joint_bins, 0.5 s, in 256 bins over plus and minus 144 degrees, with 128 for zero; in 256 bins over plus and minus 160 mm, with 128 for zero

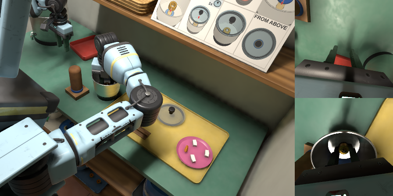R joints 125 14 -85 87 87 -94 -142, 543 -21 794, 1 0 -100, 57 -82 0, 29. L joints 135 49 -90 101 -83 95 -127, 539 257 847, 0 0 -100, 0 100 0, 40. Torso joints 250. Base. Camera 9 -576 1505, 59 38 -71, 63 -77 12

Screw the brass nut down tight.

128 128 127 128 128 129 178 47 128 128 128 128 128 128 128 92 128 128 128 128
